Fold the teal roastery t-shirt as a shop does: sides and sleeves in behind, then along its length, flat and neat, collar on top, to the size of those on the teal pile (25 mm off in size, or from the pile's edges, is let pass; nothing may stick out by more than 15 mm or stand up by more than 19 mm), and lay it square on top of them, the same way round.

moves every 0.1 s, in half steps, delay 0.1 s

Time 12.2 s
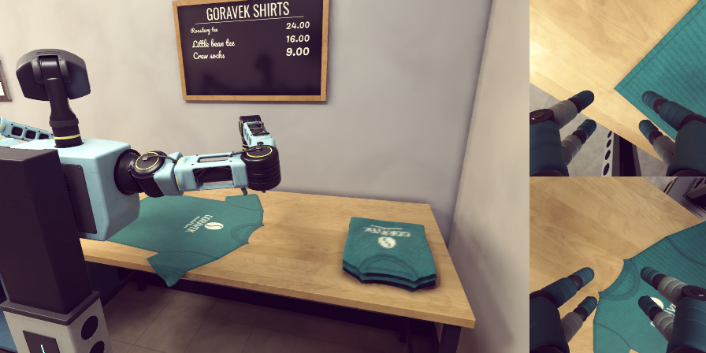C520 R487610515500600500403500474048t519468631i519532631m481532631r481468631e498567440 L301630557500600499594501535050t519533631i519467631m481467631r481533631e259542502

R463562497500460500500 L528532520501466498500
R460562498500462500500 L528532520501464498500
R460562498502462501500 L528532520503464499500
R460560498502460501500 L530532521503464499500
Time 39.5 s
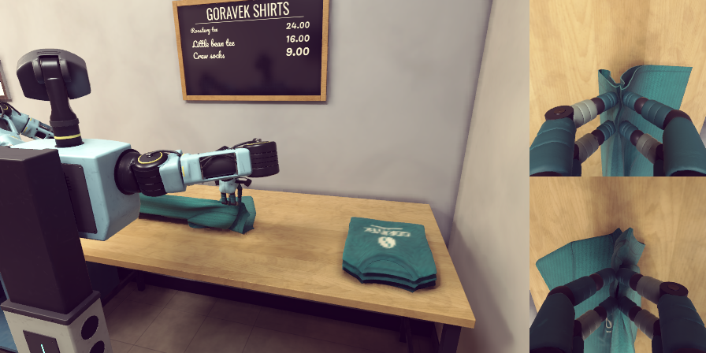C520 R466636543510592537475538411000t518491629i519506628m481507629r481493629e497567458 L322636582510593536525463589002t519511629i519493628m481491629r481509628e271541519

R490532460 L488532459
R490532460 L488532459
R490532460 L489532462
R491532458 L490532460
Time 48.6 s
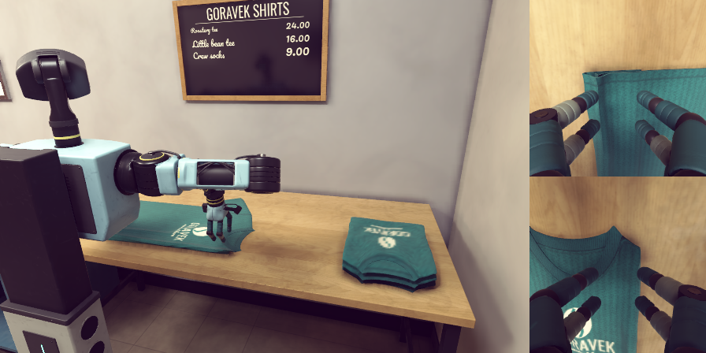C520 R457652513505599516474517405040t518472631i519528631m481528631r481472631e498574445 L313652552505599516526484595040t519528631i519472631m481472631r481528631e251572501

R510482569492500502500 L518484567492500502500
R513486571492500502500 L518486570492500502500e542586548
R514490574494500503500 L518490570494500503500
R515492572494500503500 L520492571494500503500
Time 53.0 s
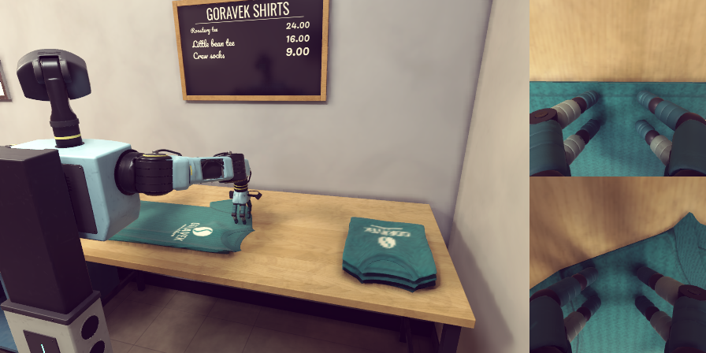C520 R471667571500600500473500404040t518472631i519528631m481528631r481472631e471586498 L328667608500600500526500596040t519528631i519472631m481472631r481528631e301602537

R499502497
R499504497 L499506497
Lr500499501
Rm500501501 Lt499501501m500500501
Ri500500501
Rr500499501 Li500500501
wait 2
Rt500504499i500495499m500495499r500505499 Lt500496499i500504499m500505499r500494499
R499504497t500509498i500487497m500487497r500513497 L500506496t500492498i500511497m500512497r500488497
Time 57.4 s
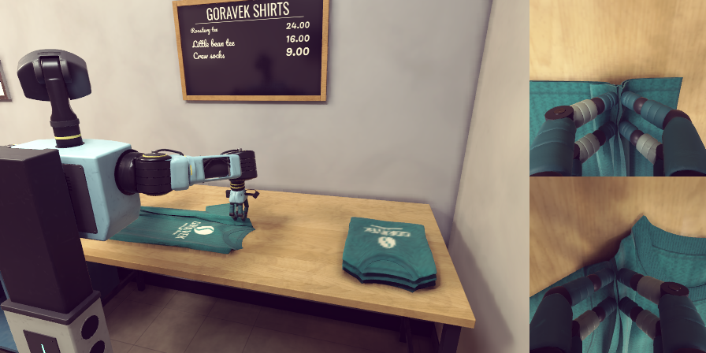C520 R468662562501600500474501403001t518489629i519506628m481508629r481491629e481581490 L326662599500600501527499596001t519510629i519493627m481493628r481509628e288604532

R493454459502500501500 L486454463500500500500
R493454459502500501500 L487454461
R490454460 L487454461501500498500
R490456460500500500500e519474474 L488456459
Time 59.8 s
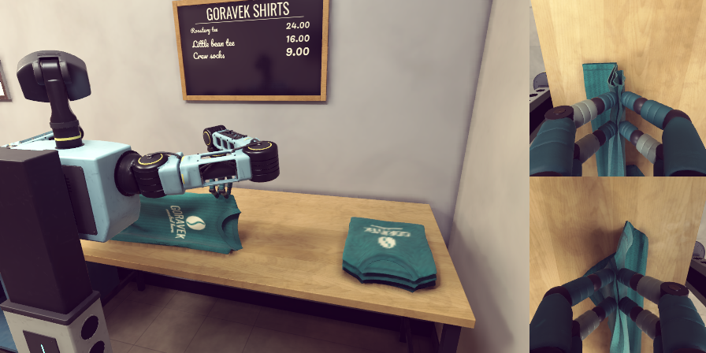C520 R458618523502600507474507404001t518489629i519506628m481508629r481491629e497567454 L315619560501600507527493596001t519510629i519493627m481493628r481509628e256581510

R492472468500500500500e502490480 L490470469
R493476471 L492474473
R495480476 L492478477500500500500
R496484482 L495482481
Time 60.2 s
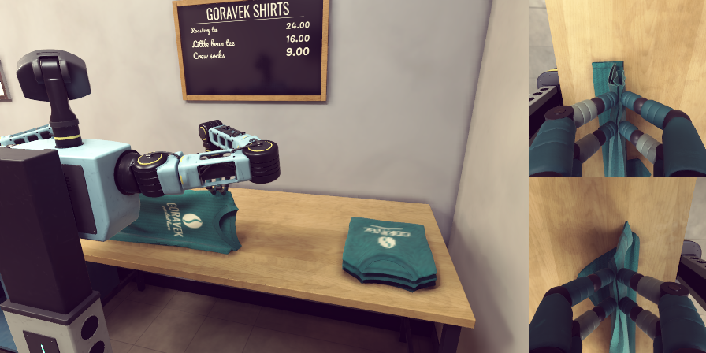C520 R457613517503600508474508404001t518489629i519506628m481508629r481491629e498566450 L313614555502600508527492596001t519510629i519493627m481493628r481509628e253574505

R496488486500500500500 L496488486
R498492492 L498492492
R498496495 L498496495
hold
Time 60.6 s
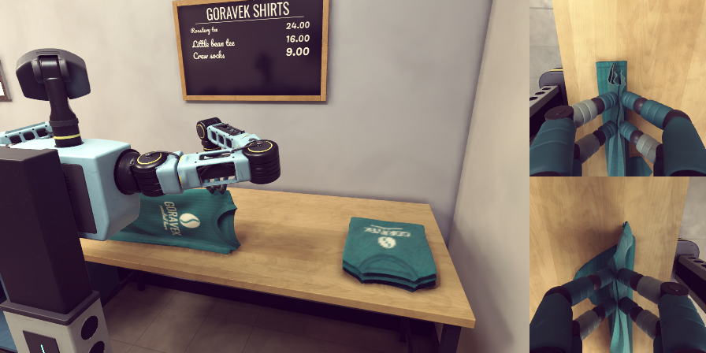C520 R456611515503600508474508404001t518489629i519506628m481508629r481491629e498566448 L313611553502600508527492596001t519510629i519493627m481493628r481509628e252571503

R499498497
hold
hold
hold
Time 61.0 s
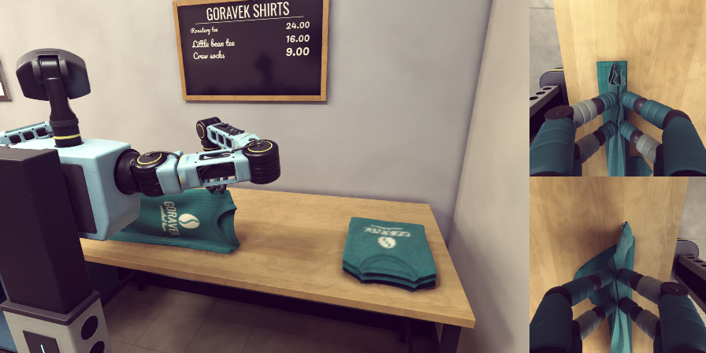C520 R456611515503600508474508404001t518489629i519506628m481508629r481491629e498566448 L313611553502600508527492596001t519510629i519493627m481493628r481509628e252570503

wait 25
Li500530478
hold
L499498497
hold
hold
hold
hold
hold
hold
hold
hold
hold
hold
hold
hold
R501500498502500501500 L498500499503500499500
R502502501 L500502500503498499500
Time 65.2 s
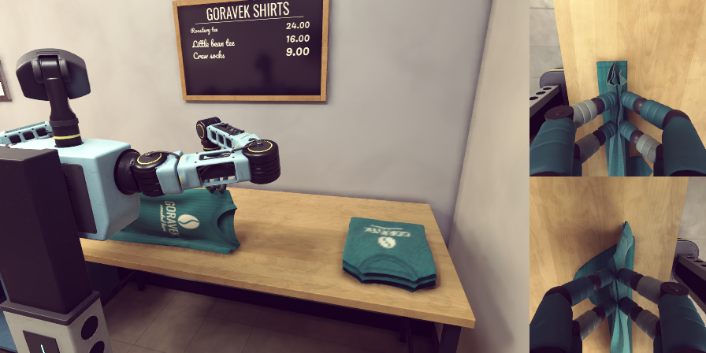C520 R456611515503600508474508404001t518489629i519506628m481508629r481491629e498566448 L313611553502600508527492596000t519510629i519493627m481493628r481509628e252570503

R503504504 L501504503
R502506505 L502506505
R504510509 L503510511498500499500
R504512514499500502500 L504512514
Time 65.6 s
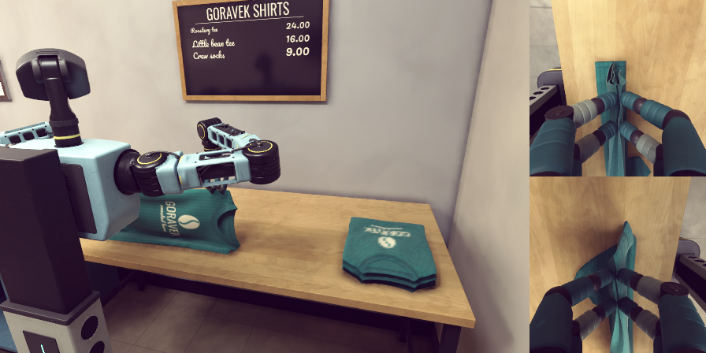C520 R456611516502600508474509404001t518489629i519506628m481508629r481491629e498566448 L313612553502600509526491596000t519510629i519493627m481493628r481509628e252570503

R505516516 L505516516
R505518519497500501500 L504518518499500502500
R506522522 L506522522
R507524524 L507524524499500502500
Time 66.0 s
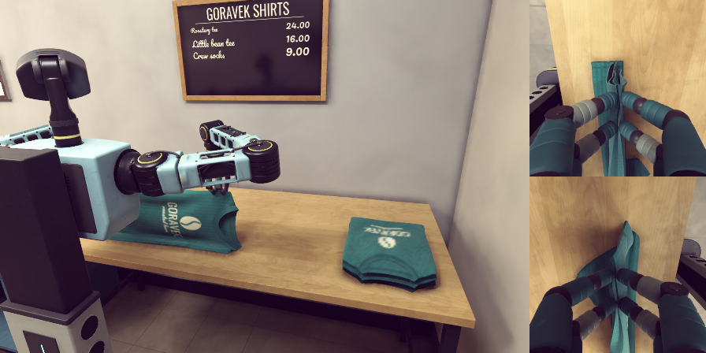C520 R457614519502600507474507404001t518489629i519506628m481508629r481491629e498566451 L314615556502600507526492596000t519510629i519493627m481493628r481509628e253575506

R508528527497500501500 L508526527497500501500
R508528527 L508528527
R507528529 L509528530
R510528528500500500500 L509530530499500502500
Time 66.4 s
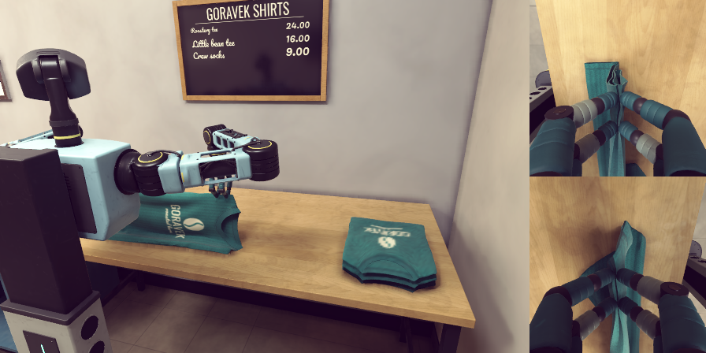C520 R458619524501600505474505404001t518489629i519506628m481508629r481491629e497567455 L315619561502600505526494596000t519510629i519493627m481493628r481509628e256581511

R510530528498500499500 L510528528
R509530530497500501500 L510528528497500501500
R509530530 L507530529
R509530530 L507530529497500501500
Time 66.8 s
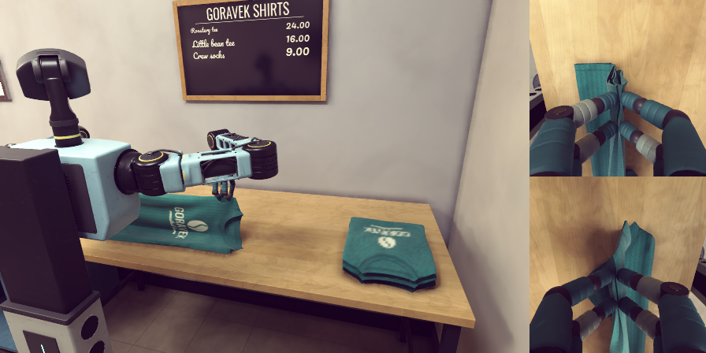C520 R460624529501600503474504404001t518489629i519506628m481508629r481491629e496568460 L317625567501600504526496596000t519510629i519493627m481493628r481509628e260587515

R508530527500500500500 L507530529
R508530527497500501500e492500527 L510528528499500502500
R508530527 L509530530499500502500
R509530530 L509530530
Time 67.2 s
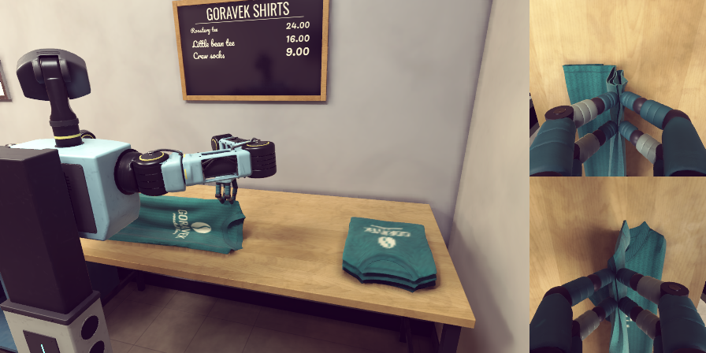C520 R461630534500600502474502404001t518489629i519506628m481508629r481491629e495569465 L318630572501600502526498596000t519510629i519493627m481493628r481509628e264591518

R509530530498500499500 L509530530498500499500
R509530530497500501500 L510530528497500501500
R509532530 L508530527
R509530530m500466475 L509530530499500502500
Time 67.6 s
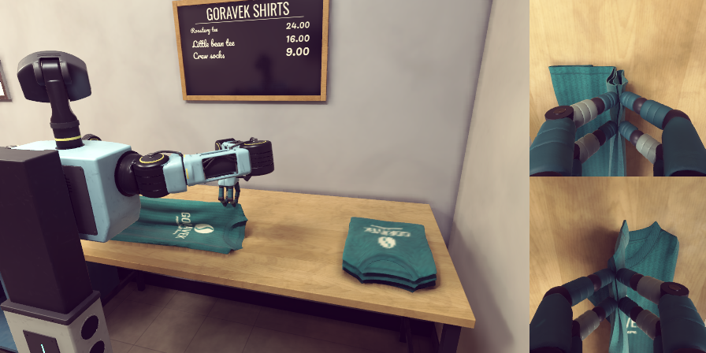C520 R463635540500600500474500403001t518489629i519506628m481508629r481492629e493570470 L320636578501600500526500597000t519510629i519493627m481493628r481509628e269596522

R507532529500500500500 L509532530
R508530527498500499500 L509532530499500502500
R508532527497500501500 L507532529
R509532530 L507530529497500501500
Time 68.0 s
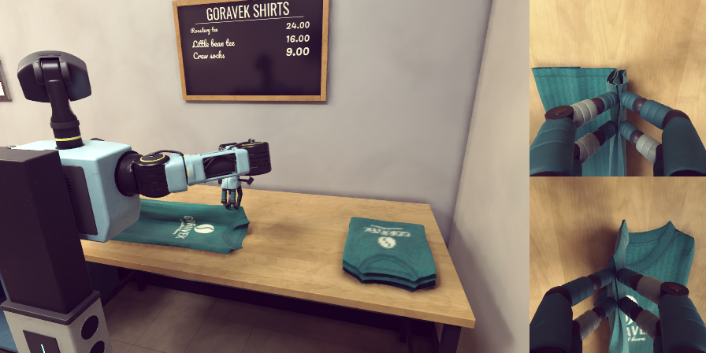C520 R464641545500600498474498403001t518489629i519506628m481508629r481492629e491572476 L321642583500600499526501597000t519510629i519493627m481493628r481508628e273598525

R509532530499500502500 L508530527
R509532530 L510532528
R509532530498500499500 L509532530500500500500
R507532529498500499500 L510532528499500502500
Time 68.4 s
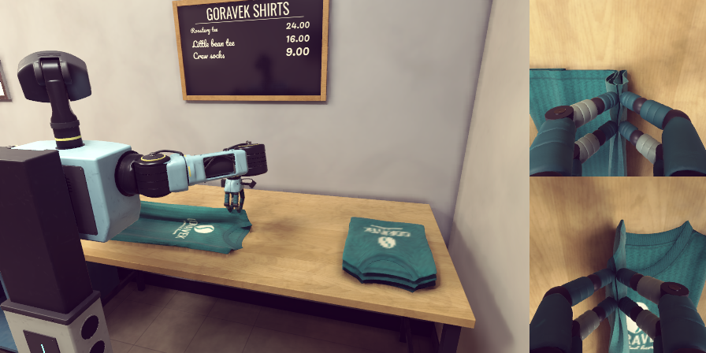C520 R466647551499600497474496403001t518489629i519506628m481508629r481492629e488574481 L322647589499600497526503596000t519510629i519493627m481493628r481508628e278600528

R507532529498500499500 L507532529497500501500
R507534529497500501500 L507532529
R510532528 L509532530
R510534528 L510532528499500502500
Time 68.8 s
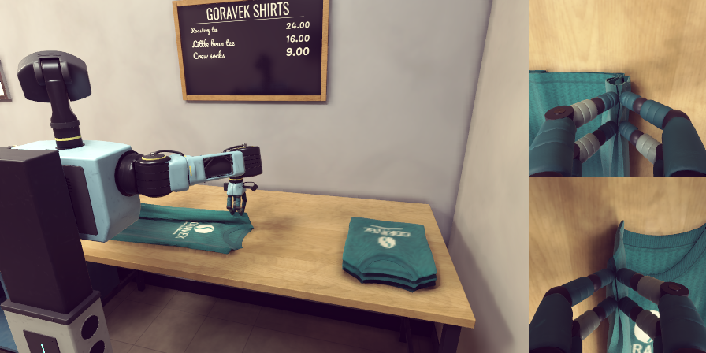C520 R467653557498600495474495404001t518489629i519506628m481508629r481492629e484577487 L324653594499600495526505596000t519510628i519493627m481493628r481508628e284602531

R510532528500500500500 L510530528
R508532527498502499500e461516538 L508530527499500502500
R506528526 L506528526
R505526524498500499500 L506526522499500502500
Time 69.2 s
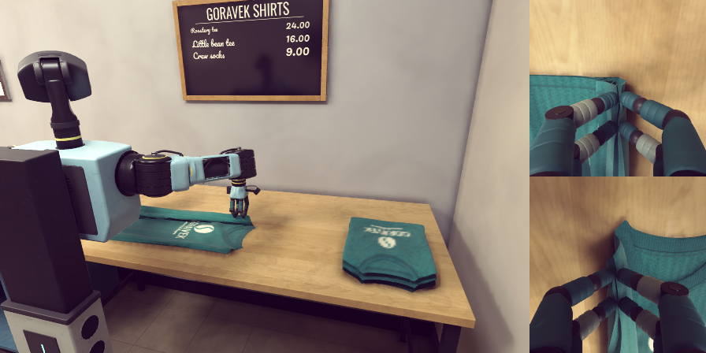C520 R469659562498600493474493404001t518489629i519506628m481508629r481492629e479581492 L326659599498600493526507596000t519510628i519493627m481493628r481508628e291602534

R505522519 L506524517
R506518515 L506518515
R503514511500500500500 L503514511500500500500
R502512508 L502510508
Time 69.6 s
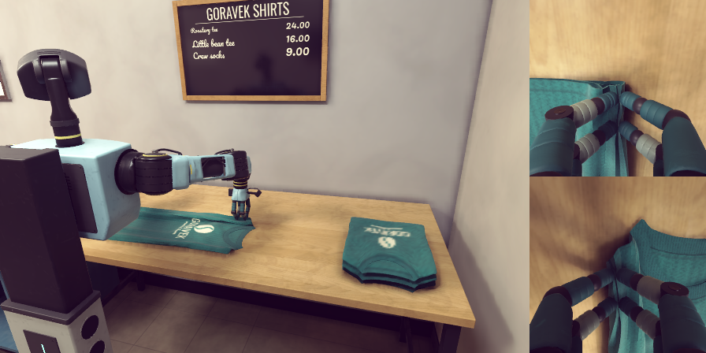C520 R470663566498600492474492404001t518489629i519506628m481508629r481492629e473584497 L327664603498600492526508596000t519510628i519493627m481492628r481508628e298601537

R502508505 L502506505
L503504504
hold
R499500497 L501500498
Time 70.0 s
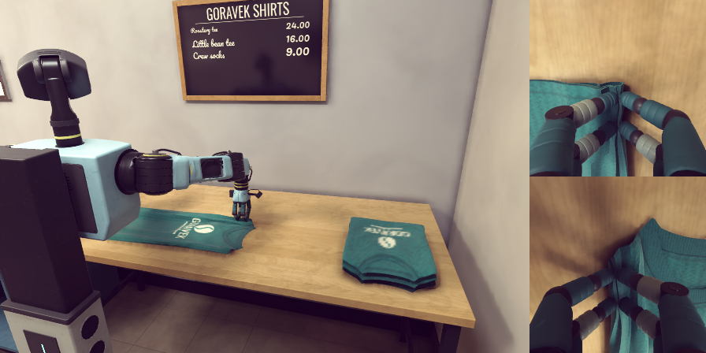C520 R471665568497600492474491404001t518489629i519506628m481508629r481492629e470585499 L327665605498600492526508596000t519510628i519493627m481492628r481508628e301600538

hold
hold
R500498500
R500496500 L498498499
R502494501 L500494500
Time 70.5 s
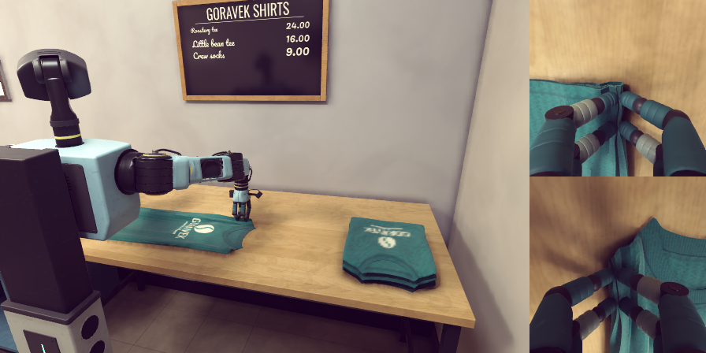C520 R471665568498600492474492404001t518489629i519506628m481508629r481492629e470586499 L327665605498600492526508596000t519510628i519493627m481492628r481508628e301600538

R501492503 L500492500
R502490505 L502490501
R503490506 L501490503
R503492506 L501492503
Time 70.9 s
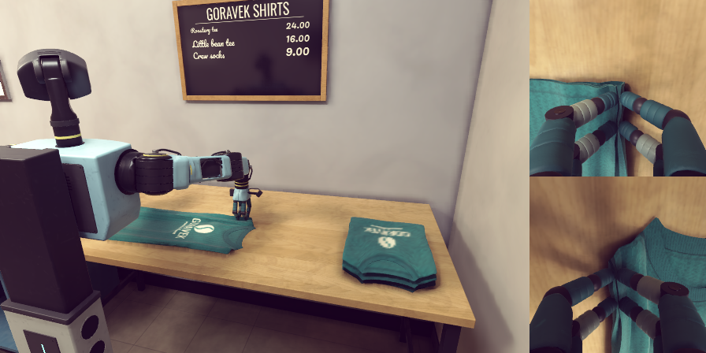C520 R471664569498600492474491404001t518489629i519506628m481508629r481492629e469585500 L327664606498600492526508596000t519510629i519493627m481492628r481508628e302600538

R503494506 L501494503
R503498506 L501498503
R503500506 L499500502
R503504506 L499504502
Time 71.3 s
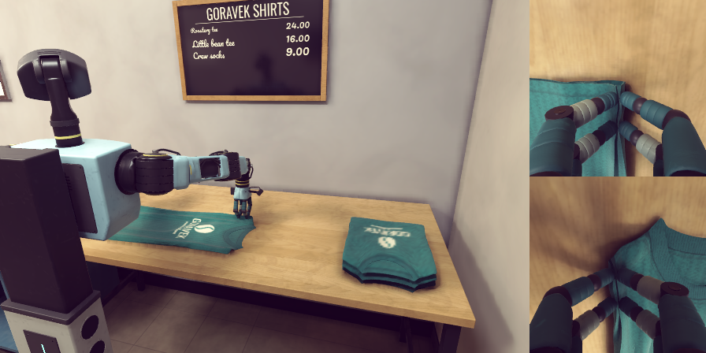C520 R472664571498600492474491404001t518489629i519506628m481508629r481492629e467586502 L327664607498600492526508596000t519510629i519493627m481492628r481508628e303599539

R502504505 L500504500
R501504503 L500504500
L500502500
hold
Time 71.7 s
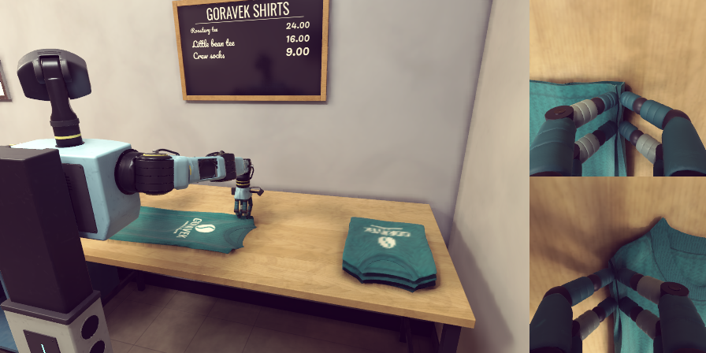C520 R472665572498600492474491404001t518489629i519506628m481508629r481492629e463587504 L327665608498600492526508596000t519510628i519493627m481492628r481508628e304599539

hold
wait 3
L500498496
R499498493
hold
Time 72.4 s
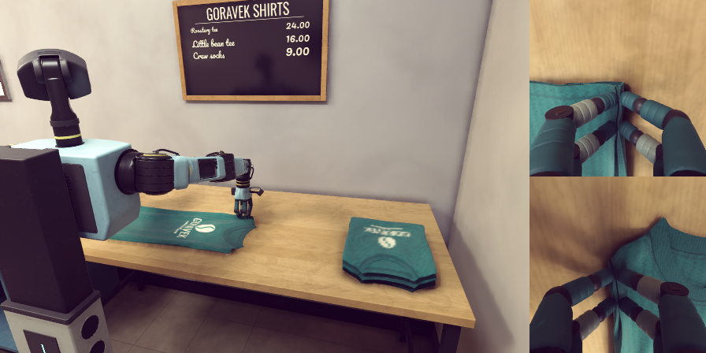C520 R472665572498600492474492404001t518489629i519506628m481508629r481492629e462587504 L328665608498600492526508596000t519510628i519493627m481492628r481508628e305598539

hold
R500498496
hold
hold
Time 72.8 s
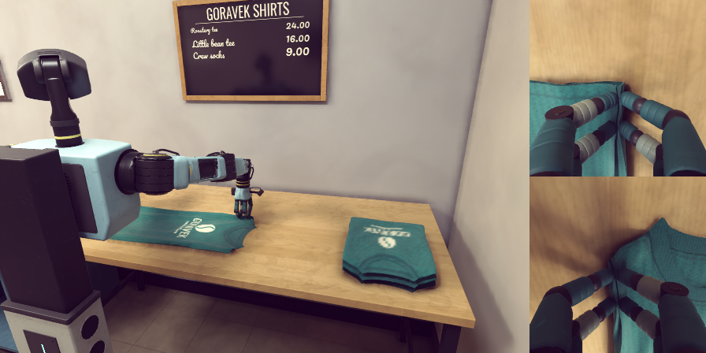C520 R472665572498600492474492404001t518489629i519506628m481508629r481492629e463587503 L328665608498600492526508596000t519510628i519493627m481492628r481508628e305599539

L500498496
Rt500519490i500473481m500470480r500529480 Lt500481490i500526483m500528482r500471481
R499498497t500502498i500493495m500491494r500508494 L499498497t500499498i500506496m500507495r500492495
R501496498t500481502i500521503m500519502r500481502 L500498500t500520503i500479504m500480503r500519503
R500496500503500499500t500473502i500531503m500529502r500471502 L500496500t500528503i500469504m500470503r500529503
Rt500474502i500533503m500532502r500469502 L502496501503500499500t500527502i500468503m500468502r500532502
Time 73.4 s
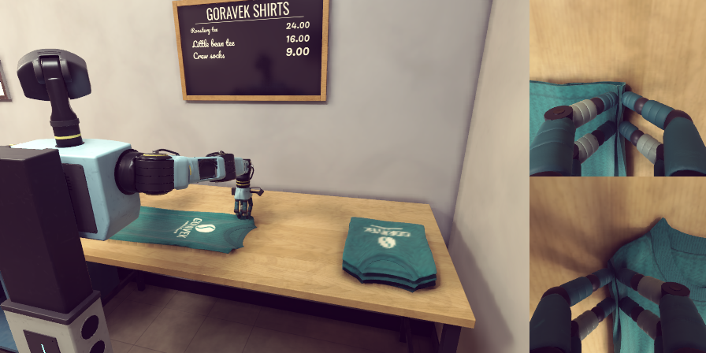C520 R472665572498600492474491404007t518485629i519509628m481511629r481489628e462587504 L328665608498600492526508596007t519514629i519491628m481490628r481510628e305598540

R500496500505502498500t500487501i500519501m500518501r500482501 Lt500513500i500482501m500482501r500518501
Rt500497500i500507500m500507500r500493500 L500496500505500498500m500493500r500507500
R500496500 L500496500i500499500m500499500r500501500
R500496500503500499500 L500496500
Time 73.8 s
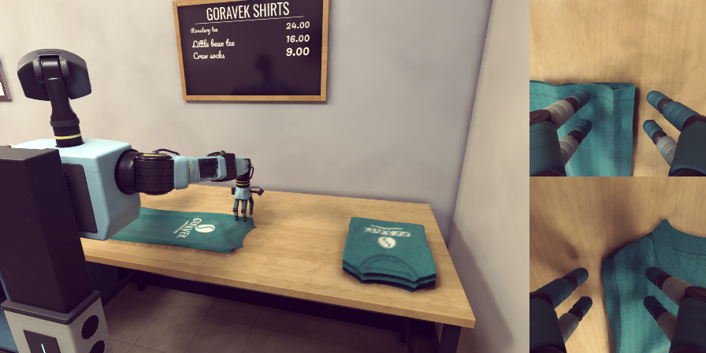C520 R472664573498600494473494404061t518461631i519538631m481538631r481462631e464587503 L328665608498600494526507596060t519539631i519462631m481462631r481538631e305598539

L502498501503500499500
R501496498505500498500 L502496501
R501496498 L502496501505500498500
R501492498505500498500 L501490498505500498500
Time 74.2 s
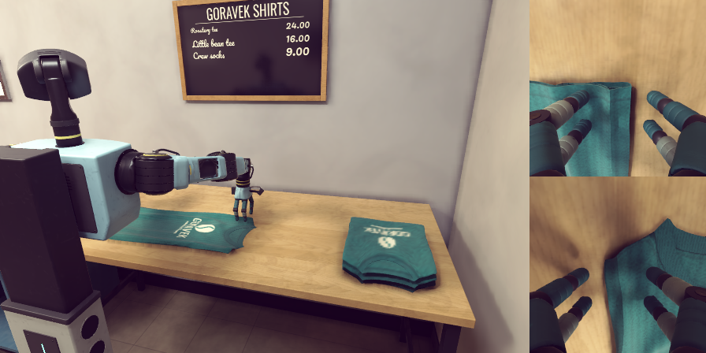C520 R472664574499600495473495404060t518462631i519538631m481538631r481462631e464586503 L328664609499600495526505596060t519539631i519462631m481462631r481538631e304599539

R499482497505500498500 L499482497507500499500
R498472495507500499500 L498472495505500498500
R498462492507500499500 L498462492505500498500
R498454487507500499500 L498454487505500498500
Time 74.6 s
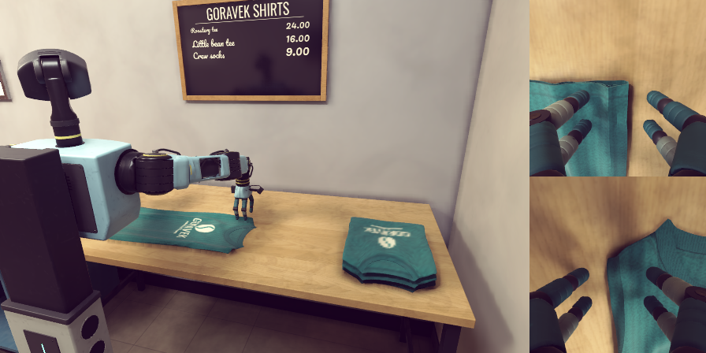C520 R473662574500600499473499404060t518462631i519538631m481538631r481462631e468585501 L328662610499600499526501596060t519539631i519462631m481462631r481538631e301599538

R496446482505500498500 L495448484505500498500
R496444479505500498500e535464478 L496444479505500498500
R495444476 L495444476505500498500
R495450476504500500500 L495450476504500497500
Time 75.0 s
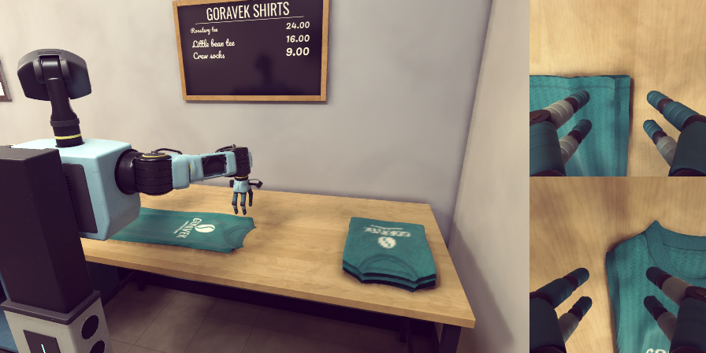C520 R472653572501600503473503404060t518462631i519538631m481538631r481462631e476579496 L328653608500600503526497596060t519539631i519462631m481462631r481538631e294598537

R494458478 L494458478e480500491
R495470484 L495470484
hold
L498494495
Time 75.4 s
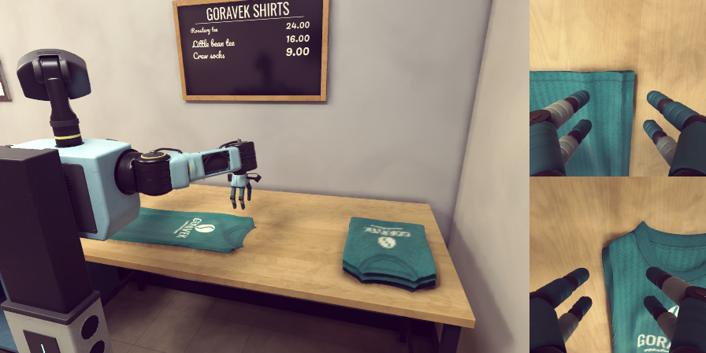C520 R471646569502600505473506404060t518462631i519538631m481538631r481462631e480574491 L327646604501600505526495596060t519539631i519462631m481462631r481538631e289598535

R499498497
hold
hold
B500498504
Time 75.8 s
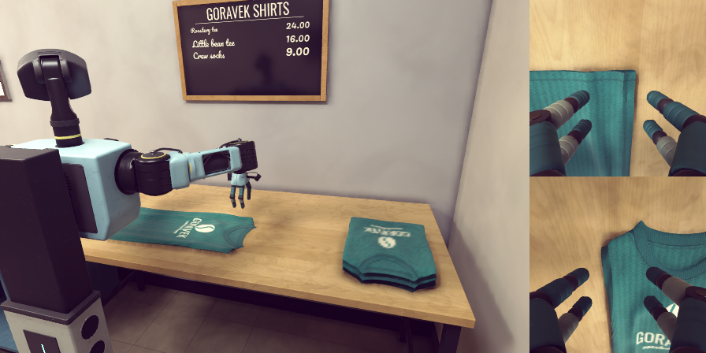C520 R471645569501600505473505404060t518462631i519538631m481538631r481462631e481574491 L327645604501600504526496596060t519539631i519462631m481462631r481538631e288598535

B501493517
B503485535
B505478551
B506474561
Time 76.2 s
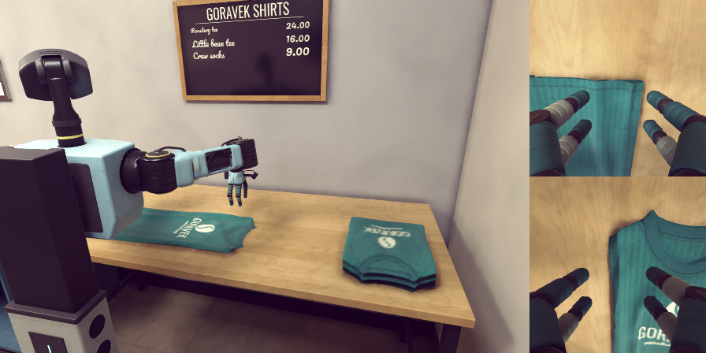C520 R466645575501600505480505402060t518462631i519538631m481538631r481462631e481574496 L319645600501600504520496598060t519539631i519462631m481462631r481538631e287598530

B506472565
B506472564
B505476556
B504482543
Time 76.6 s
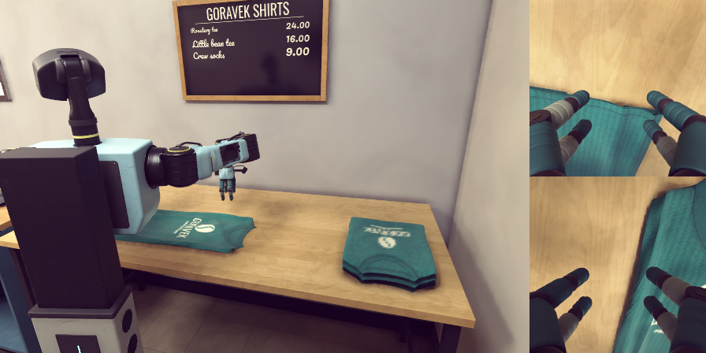C520 R453645591500600505498505400060t518462631i519538631m481538631r481462631e482574516 L304645589500600504501496600060t519539631i519462631m481462631r481538631e285598514

B502489525
hold
hold
hold
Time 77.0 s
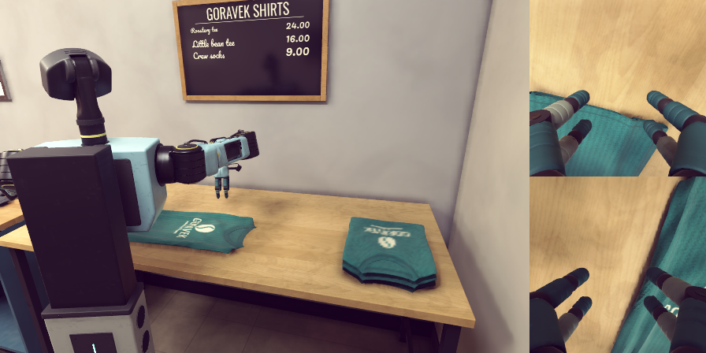C520 R448645596500600505504505400060t518462631i519538631m481538631r481462631e480574525 L299645584500600504495496600060t519539631i519462631m481462631r481538631e284598506

hold
hold
hold
R499498497500502500500t500497500i500503500m500503500r500497500 L505498496500498500500t500503500i500497500m500497500r500503500
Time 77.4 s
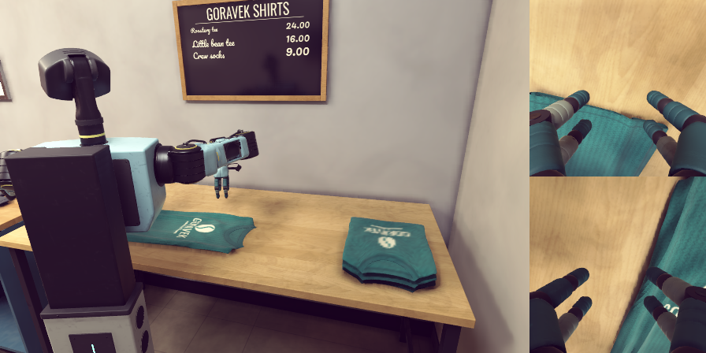C520 R447645595500600505504505400060t518462631i519538631m481538631r481462631e480574525 L299645584500600504495496600060t519539631i519462631m481462631r481538631e284598507

R496498495500504500500 L508498493500496500500
R491498495500510500500 L516498488500494500500t500502500
R485498494500516500500 L523498483500490500500
R481500494500522500500 L535498478500486500500
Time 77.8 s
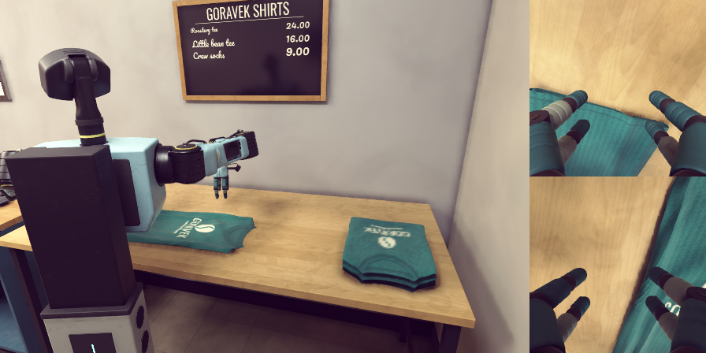C520 R446645595500600505501505400065t518459631i519540631m481541631r481459631e480574525 L301645583500600504493496600065t519541631i519460631m481459631r481541631e284598506

R474500493500526500500 L544498474500482500500
R468500491499532502500 L554500468498478499500
R463498489499538502500 L562500463498474499500
R460498489499542502500 L566500459499472497500
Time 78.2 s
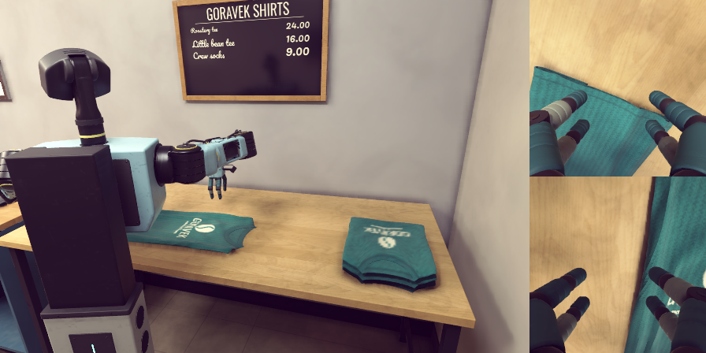C520 R442645594500600505484505401065t518459631i519541631m481541631r481459631e479574526 L308645579499600504481496598065t519541631i519460631m481459631r481541631e284600505

R460498489499544502500 L569500458499472497500
R460500489499544502500 L571498459498470499500
R460500489499544502500 L571500459498470499500
R460500489500544500500e476494510 L571500459498470499500
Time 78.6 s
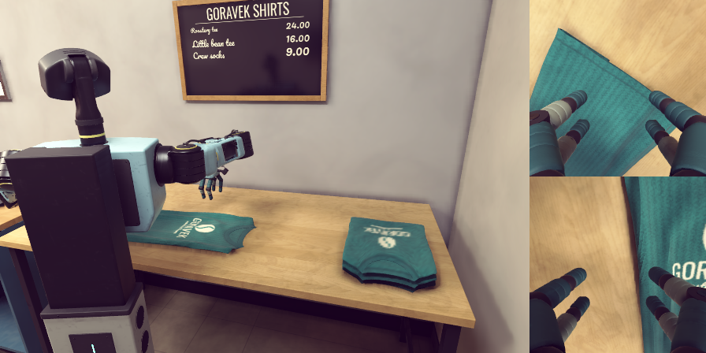C520 R435645593501600504458504409065t518459631i519541631m481541631r481459631e476575527 L320645572499600504464496593065t519541631i519460631m481459631r481541631e285603503

R460500489500542500500 L571500459498470499500
R460500489499544502500 L571498459498472499500e516508509
R460500489499544502500 L571500459497472498500e511498513
R462500490499544502500 L569500458497472498500e510494515
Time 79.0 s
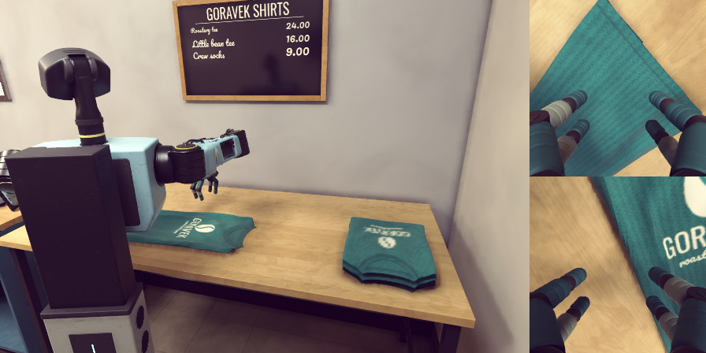C520 R428646591501600503436503423065t518459631i519541631m481541631r481459631e472574529 L333645565498600503448496585065t519541631i519460631m481459631r481541631e288607504

R460500489499542502500 L569500458497470496500e512492516
R462500490499542502500 L569502458499470497500e515494518
R461502488499540502500 L571504459499470497500e516492520
R463506489499540502500 L571506459498472499500e522494522
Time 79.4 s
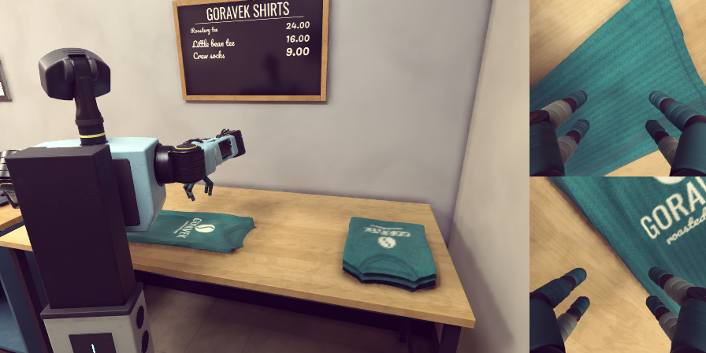C520 R421646590501600502418502442065t518459631i519541631m481541631r481459631e468574530 L345646558499600503434497575065t519541631i519460631m481459631r481541631e289605506

R462508490499540502500 L571506459498472499500e528502520
R462510490500540500500 L569508458498472499500e528500520
R462512490500540500500 L569512458498472499500e531504519
R463514489500540500500 L568514460499470497500e534510517
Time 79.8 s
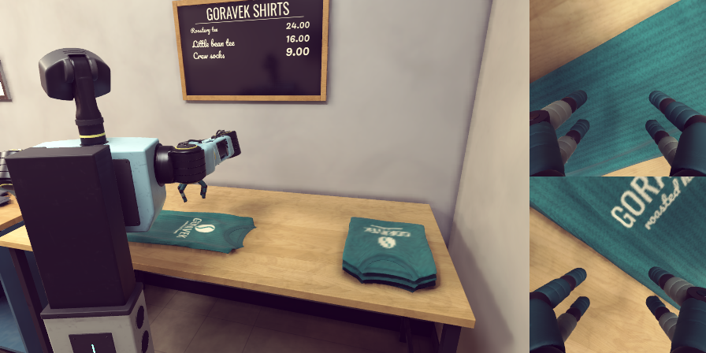C520 R414647589501600501407502464065t518459631i519541631m481541631r481459631e464575532 L357647551499600502422498562065t519541631i519460631m481459631r481541631e293605509

R463516489499540502500 L568516460499472497500
R465516490499540502500 L568518460499472497500
R464518491501540503500 L568518460498472499500
R464518491501540503500 L568520460498472499500
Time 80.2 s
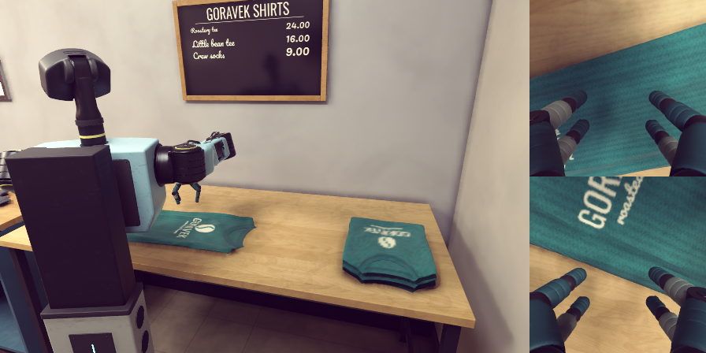C520 R408650587501600500401501488065t518459631i519541631m481541631r481459631e459577533 L369650544499600501412499548065t519541631i519460631m481459631r481541631e300608512

R465520490499540502500 L565520461498472499500
R468518491499536502500 L559518464499474497500
R473516492500530500500 L551516469501478498500
R476512494502524501500 L542514473501482498500
